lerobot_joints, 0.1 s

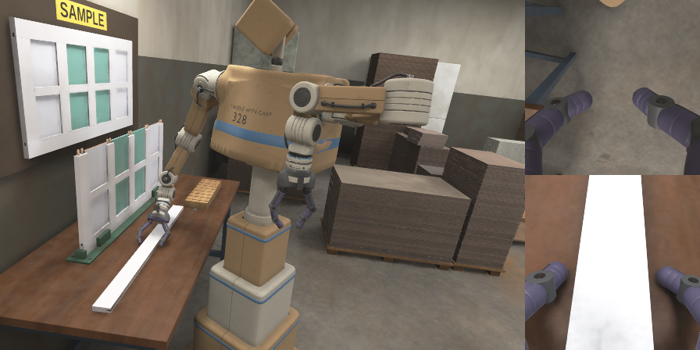R joints -17 33 -18 42 -21 40 93, 197 -387 735, 67 43 -61, 54 -84 0, 71, tips 0 -44 146, 0 44 147. L joints 103 45 -99 135 -84 6 135, 282 271 1097, 0 0 -100, -71 70 0, 32, tips 0 24 146, 0 -24 146. Torso joints 664. Base. Camera 960 619 1453, -80 -52 -30, -58 81 11
{"right_j1.pos": -17.4, "right_j2.pos": 33.1, "right_j3.pos": -18.5, "right_j4.pos": 42.3, "right_j5.pos": -21.3, "right_j6.pos": 40.4, "right_j7.pos": 93.3, "right_grip.pos": 56, "right_thumb_x.pos": 0.0, "right_thumb_y.pos": -44.2, "right_thumb_z.pos": 146.3, "right_index_x.pos": 0.0, "right_index_y.pos": 43.6, "right_index_z.pos": 146.5, "left_j1.pos": 102.8, "left_j2.pos": 45.2, "left_j3.pos": -99.3, "left_j4.pos": 135.2, "left_j5.pos": -83.6, "left_j6.pos": 6.1, "left_j7.pos": 134.8, "left_grip.pos": 25, "left_thumb_x.pos": 0.0, "left_thumb_y.pos": 24.2, "left_thumb_z.pos": 146.1, "left_index_x.pos": 0.0, "left_index_y.pos": -23.9, "left_index_z.pos": 146.4, "t1.pos": 664.0, "forward.pos": 0.0, "left.pos": 0.0, "turn_left.pos": 0.0}

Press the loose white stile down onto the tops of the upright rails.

{"right_j1.pos": -17.1, "right_j2.pos": 33.0, "right_j3.pos": -18.7, "right_j4.pos": 42.0, "right_j5.pos": -21.3, "right_j6.pos": 40.1, "right_j7.pos": 93.2, "right_grip.pos": 56, "right_thumb_x.pos": 0.0, "right_thumb_y.pos": -44.2, "right_thumb_z.pos": 146.3, "right_index_x.pos": 0.0, "right_index_y.pos": 43.3, "right_index_z.pos": 146.6, "left_j1.pos": 102.8, "left_j2.pos": 45.2, "left_j3.pos": -99.3, "left_j4.pos": 135.2, "left_j5.pos": -83.6, "left_j6.pos": 6.1, "left_j7.pos": 134.8, "left_grip.pos": 25, "left_thumb_x.pos": 0.0, "left_thumb_y.pos": 24.3, "left_thumb_z.pos": 146.1, "left_index_x.pos": 0.0, "left_index_y.pos": -24.0, "left_index_z.pos": 146.4, "t1.pos": 664.0, "forward.pos": 0.1, "left.pos": 0.1, "turn_left.pos": 0.0}
